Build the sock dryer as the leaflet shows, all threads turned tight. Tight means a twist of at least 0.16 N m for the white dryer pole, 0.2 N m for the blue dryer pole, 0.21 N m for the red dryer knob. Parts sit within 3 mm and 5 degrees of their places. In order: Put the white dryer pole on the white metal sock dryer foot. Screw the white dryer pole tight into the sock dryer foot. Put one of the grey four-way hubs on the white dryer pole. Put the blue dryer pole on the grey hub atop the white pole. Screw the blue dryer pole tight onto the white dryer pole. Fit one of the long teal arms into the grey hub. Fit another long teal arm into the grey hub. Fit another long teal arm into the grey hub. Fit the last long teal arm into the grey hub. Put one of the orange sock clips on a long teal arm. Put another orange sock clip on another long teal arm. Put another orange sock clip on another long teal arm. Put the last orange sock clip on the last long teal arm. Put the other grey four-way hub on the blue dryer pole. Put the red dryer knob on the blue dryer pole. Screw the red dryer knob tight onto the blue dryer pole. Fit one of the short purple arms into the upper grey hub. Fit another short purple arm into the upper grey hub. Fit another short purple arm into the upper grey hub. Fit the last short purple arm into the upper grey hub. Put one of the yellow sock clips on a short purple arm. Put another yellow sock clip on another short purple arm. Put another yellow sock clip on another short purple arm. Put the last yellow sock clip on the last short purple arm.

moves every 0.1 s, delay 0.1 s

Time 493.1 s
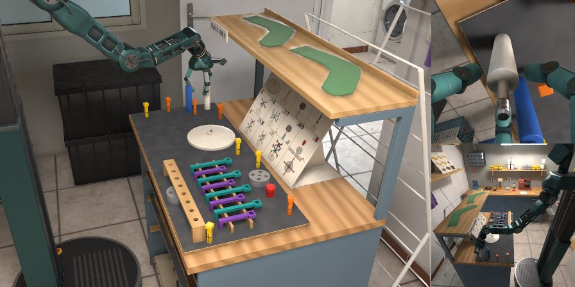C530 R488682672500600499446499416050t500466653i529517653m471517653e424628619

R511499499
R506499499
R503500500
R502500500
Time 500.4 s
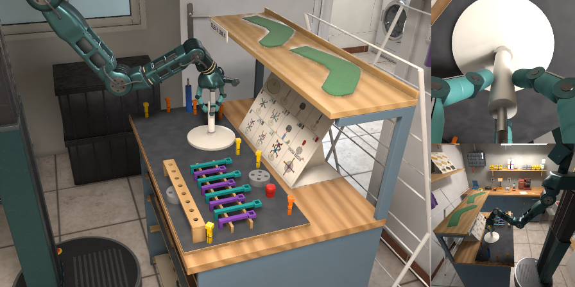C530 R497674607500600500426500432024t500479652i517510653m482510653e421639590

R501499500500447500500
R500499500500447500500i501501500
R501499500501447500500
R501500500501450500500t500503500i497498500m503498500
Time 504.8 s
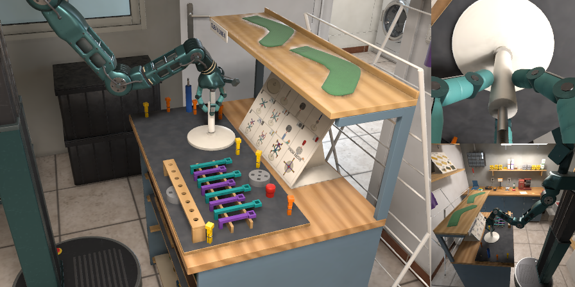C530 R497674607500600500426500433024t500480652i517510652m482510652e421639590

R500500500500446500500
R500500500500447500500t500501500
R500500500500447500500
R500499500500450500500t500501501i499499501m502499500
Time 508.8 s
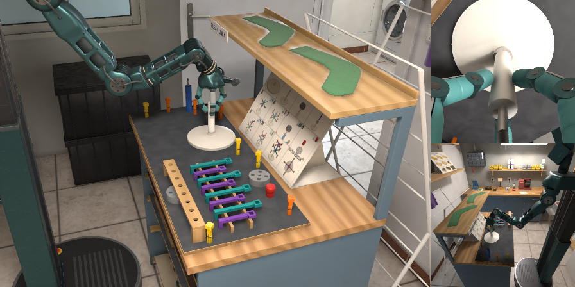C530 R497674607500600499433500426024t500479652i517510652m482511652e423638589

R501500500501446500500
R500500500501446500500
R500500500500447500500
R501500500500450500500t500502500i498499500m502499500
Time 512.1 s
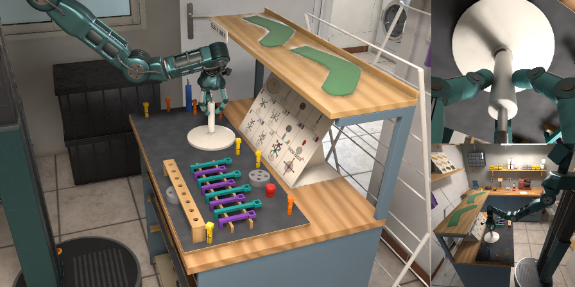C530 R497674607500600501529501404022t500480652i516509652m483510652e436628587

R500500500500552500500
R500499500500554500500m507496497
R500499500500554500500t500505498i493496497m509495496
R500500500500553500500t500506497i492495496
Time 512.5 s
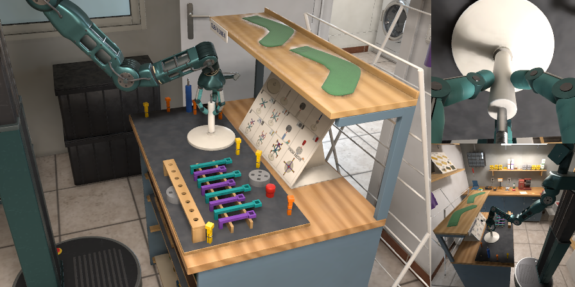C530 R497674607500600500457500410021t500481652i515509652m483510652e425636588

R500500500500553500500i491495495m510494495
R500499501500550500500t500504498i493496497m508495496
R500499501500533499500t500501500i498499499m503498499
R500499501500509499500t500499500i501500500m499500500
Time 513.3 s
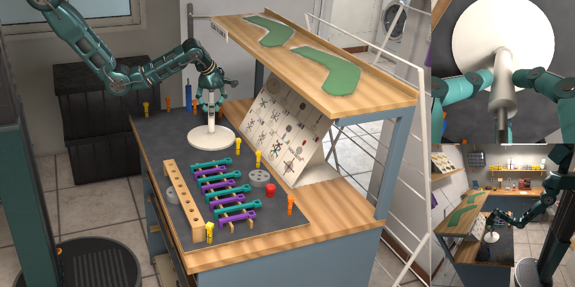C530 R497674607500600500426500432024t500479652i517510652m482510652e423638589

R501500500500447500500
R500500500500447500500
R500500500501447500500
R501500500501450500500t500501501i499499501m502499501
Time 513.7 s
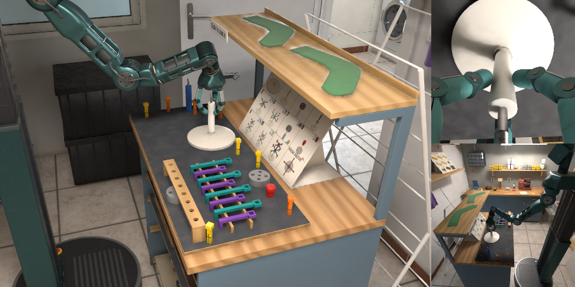C530 R497674607500600500486500401025t500479652i517510652m482510652e430632588

R501499500501468500500t500503501i501500501m503498501
R500499500500491500500t500504500m503498500
R500500500499519500500t500501499i496498498m504498498
R500501500499541500500t500503498i493496497m506496496
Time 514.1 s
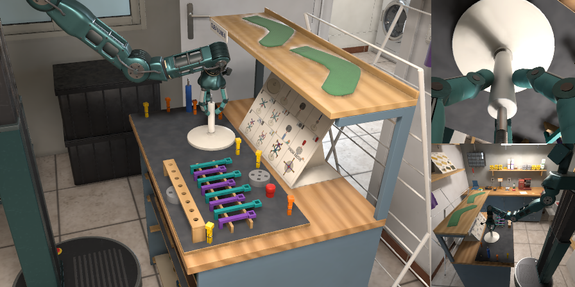C530 R497674607500600500529500404023t500481653i517510653m483510653e436627588

R500500500500552500500t500502499i495497498m505497497
R500500500501554500500t500503498m505497497
R500500500500553500500t500504498i495497498m506496497
R500500501500553500500t500505498i494496497m507495496
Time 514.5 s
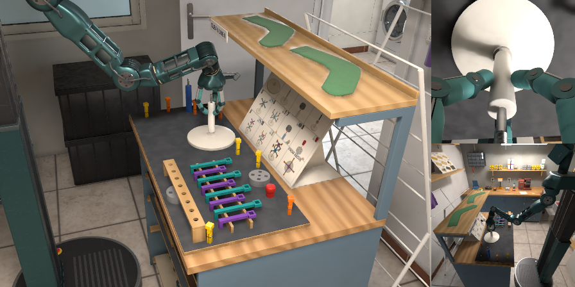C530 R497674607499600501457500410021t500480652i516509652m483510652e425636588

R500499501500553500500t500506498i493496497m508495496
R500499501500550499500t500504498i494497497m507496497
R501499501500532499500t500501499i498499499m502499499
R501499501500509500500t500499500i501500500m499500500
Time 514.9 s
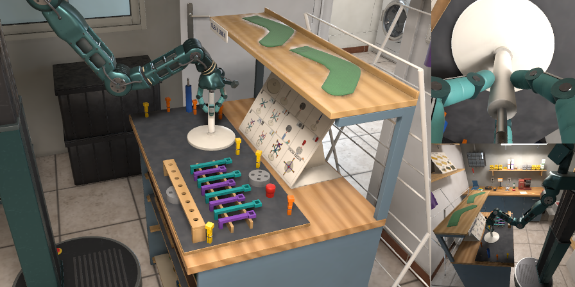C530 R497674607500600501410500456021t500481652i515509652m483510652e420640591

R500500501500481500500t500498500i501501500m499501500
R500500500500459500500
R500500499500449500500
R501500500500447500500t500501500
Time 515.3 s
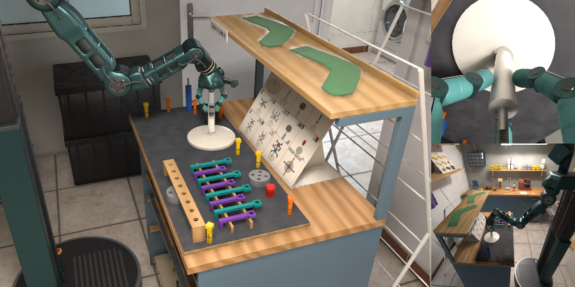C530 R497674607500600500426500432025t500479652i517510652m482510653e423638589

R500500500500446500500t500501500
R500500500500446500500
R500500500500447500500
R501500500500451500500t500501501i498499500m503499500
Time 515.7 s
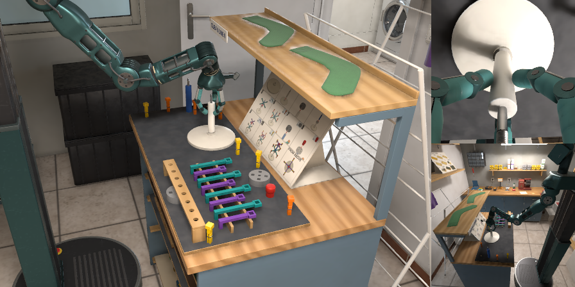C530 R497674607500600500495500400024t500479652i517510652m482511653e433630587

R501499500501468500500t500500501m502499499
R500499500500490500500t500503498i494497497m506496497
R500500500500519500500t500506497i491495495m510494495
R500500500500541500500t500505498i494496497m507496497
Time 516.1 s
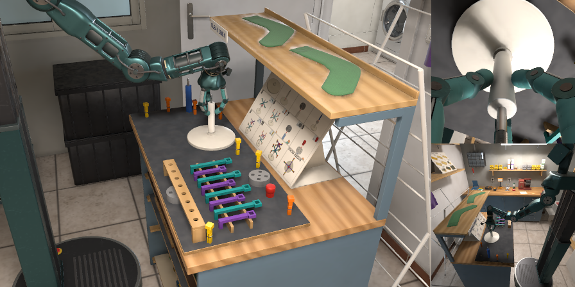C530 R497674607500600500529500404022t500480652i515509652m483510652e436628588

R499499500500552500500
R500499500500554500500
R500500501500554500500t500505498i493496497m508495496
R500500501500553500500t500506497i492495496m510494495
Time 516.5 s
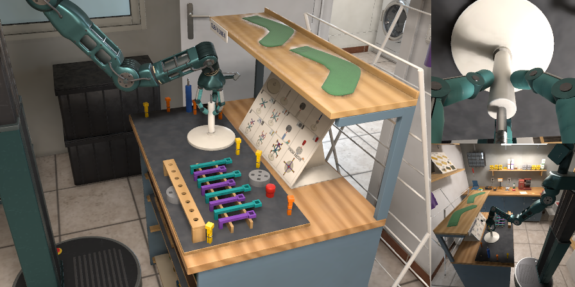C530 R497674607500600500466500406021t500480652i515509652m483510652e428635588

R500500501500553500500
R500500501500549500500
R501499501500532499500
R501499501
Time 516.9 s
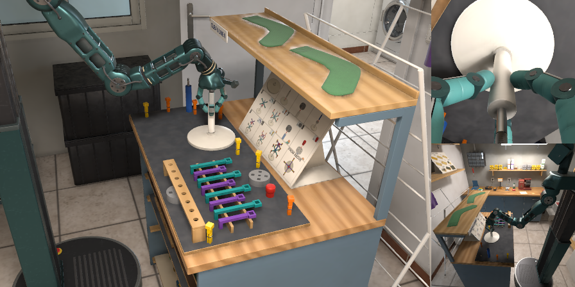C530 R497674607500600501408500461020t500481651i515509652m484510652e419640592

hold
hold
R501499501500500500500t500503499i496497498m505497498
R501499501500497500500t500499500i500500501m501500500
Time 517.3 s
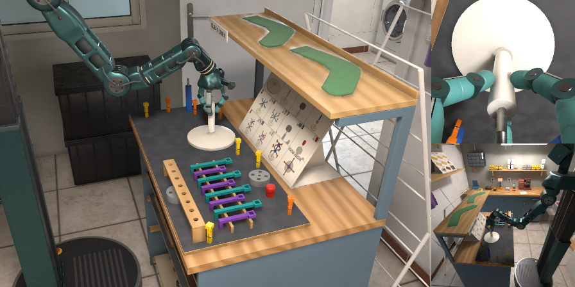C530 R497674607500600500406500466020t500481651i515509652m483510652e419640592

R501500501500479500500i501500500m499500500
R500500500500459501500t500499500
R500501500500448501500i500500499
R501500500500446500500
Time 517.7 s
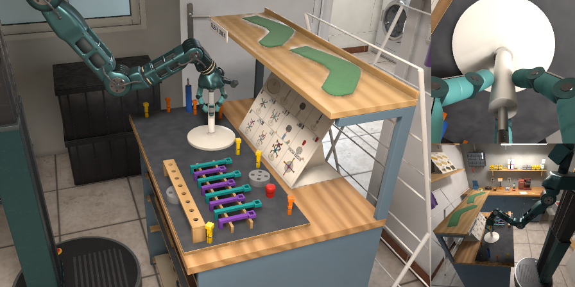C530 R497674607500600500426500433024t500479652i517510652m482510652e423638589

R501500500500446500500
R500500500500446500500
R500500500501446500500t500501500
R500499500501450500500t500501501i499499501m502499500
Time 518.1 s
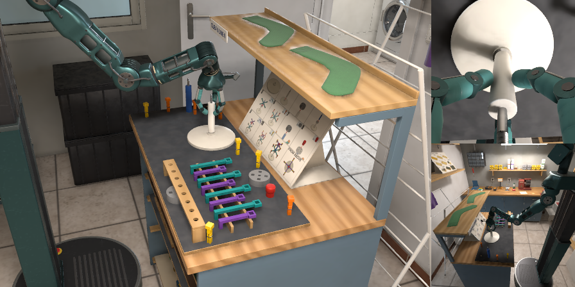C530 R497674607500600499486499401024t500479652i517510652m482510652e430633588

R501499500500468500500t500503501i501500501m503498500
R500500500500491500500t500501499i497498498m504498498
R500500500500519500500t500505497i493496496m508496496
R500500500500541500500t500504497
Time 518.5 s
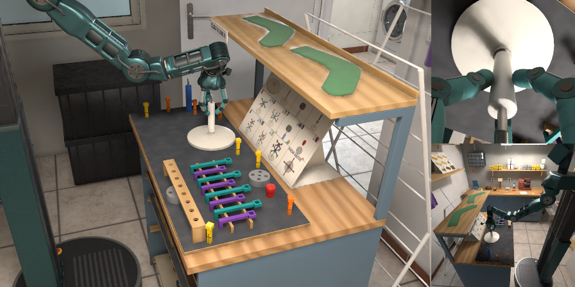C530 R497674607500600500529500404022t500480652i516509652m483510652e436628588

R500500500500552500500i495497498
R500499500500554500500t500504498i495497498
R500499500500554500500t500505498i494496497m508495496
R500499501500553500500t500506497i493496496m509494495
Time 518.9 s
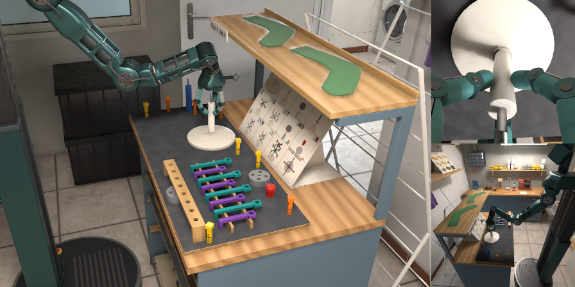C530 R497674607500600500456500410021t500480651i515509651m483510652e425636588

R500499501500553500500t500507497i492495496m510494495
R500499501500549499500t500505498i494497497m507495496
R500499501500532499500t500501500i498499499m502498499
R501499501500510499500t500499500i501500500m499500500
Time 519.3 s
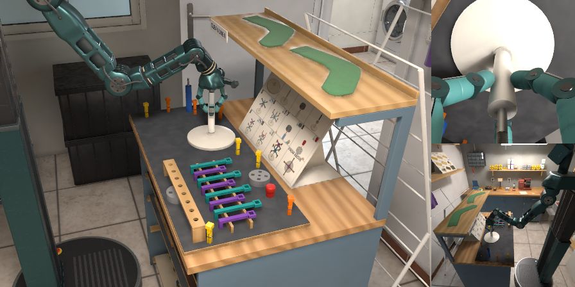C530 R497674607500600500408500461021t500481651i515509651m483510652e419640592

R501500501500481500500t500499500
R500500500500459501500
R500500499500448500500
R500500500500446500500t500501500
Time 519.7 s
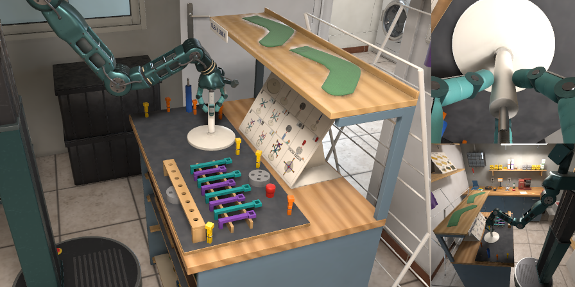C530 R497674607500600500420500440024t500480651i517510652m482510652e421639590

R500500500500447500500
R500500500500447500500
R501500500500446500500
R501500500500450500500t500498501i501501501m502499500
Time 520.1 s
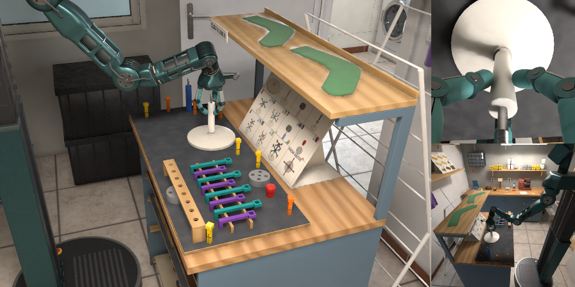C530 R497674607500600500495500400023t500480652i517510652m482510652e433630588

R500500500501468500500t500501500i499499500m502499499
R500500500501491500500t500504498i495497497m506496497
R500500499500519500500t500508497i490494495m510494495
R500499499499541500500t500506498i492496496m509495496
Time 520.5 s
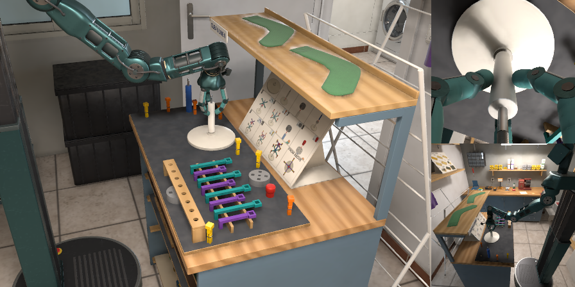C530 R497674607500600501532500405022t500480652i517510652m483510652e437626588

R500499500500552500500t500504499i495497498m506496497
R500499500501554500500t500504498
R500499500501553500500t500505498i494496497m508495496
R500500500500553500500t500506497i492496496
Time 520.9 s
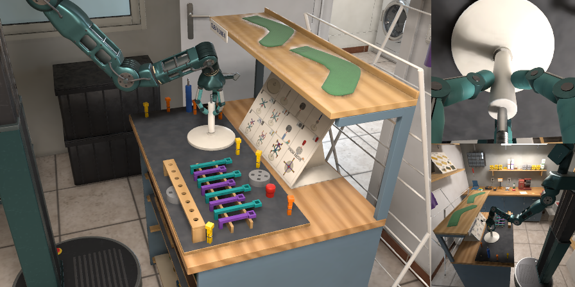C530 R497674607500600500457500410021t500481652i516509651m483510652e425637588

R500499500500553500500m510494495
R500499501500550500500t500505498i494497497m507496496
R500499501500532500500t500501499i498499499m502499499
R500499500500510500500t500499500i501500500m499500500
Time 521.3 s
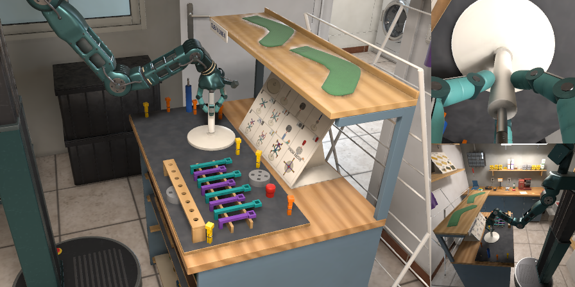C530 R497674607500600501410500455020t500481651i516509651m484510652e420640591

R500500500500481500500t500499500
R500500500499459500500
R500500500499448500500
R500500500500447500500
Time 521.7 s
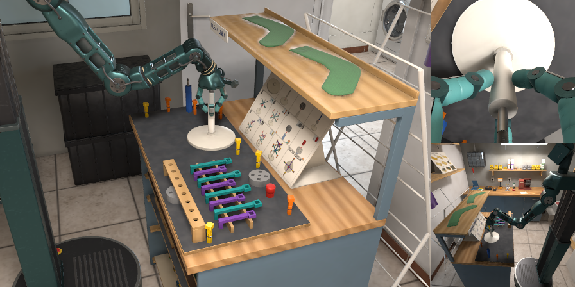C530 R497674607500600500426500433024t500480651i517510651m482510652e423638589

R500500500501446500500
R500500500501447500500
R501500500500447500500
R501500500500450500500t500498501i502501501m501499501
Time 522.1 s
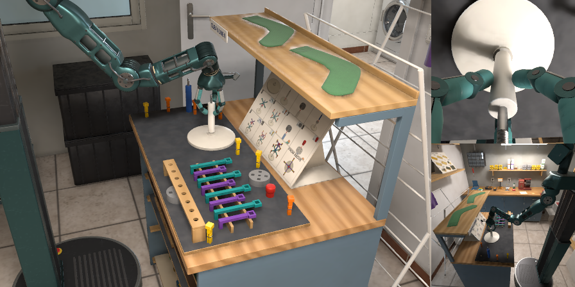C530 R497674607500600500495500400024t500480651i517510651m482510652e433630587

R500499500500467500500t500499500i500500501m501500500
R500499500500491500500t500503499i496498499m505497498
R500500500500519500500t500507497i491495496m509495495
R500500500500541500500t500508497i490494495m510494495
